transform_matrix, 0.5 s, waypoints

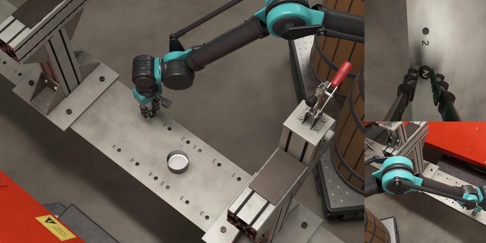R 136 -851 42, 0 -1 -100, 55 -84 0, 24. Camera 1118 -775 1825, -46 1 -89, 10 99 -4
matrix: 0.836 0.548 -0.003 0.136 0.548 -0.836 -0.006 -0.851 -0.005 0.003 -1.000 0.042; gripper: 0.024

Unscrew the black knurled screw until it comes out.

matrix: -0.121 0.993 0.001 0.137 0.993 0.121 -0.004 -0.850 -0.004 0.001 -1.000 0.044; gripper: 0.000
